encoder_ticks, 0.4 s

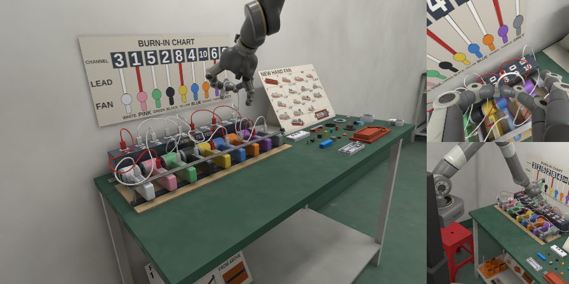R joints 28 43 1 108 23 -23 110, 686 -357 235, 61 -42 -67, -75 -57 -32, 8, tips 0 -18 158, 30 95 176, 0 13 161, -30 94 176. Torso joints 904. Base. Camera 325 422 341, 45 -83 -33, -89 -45 -7
2372,2537,2059,3280,2305,1789,3299,8,0,-18,158,30,95,176,0,13,161,-30,94,176,904,0,0,2048

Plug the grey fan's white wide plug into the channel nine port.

2438,2629,2079,3225,2190,1620,3286,0,0,-9,153,30,95,176,0,-4,151,-30,95,176,904,0,0,2048
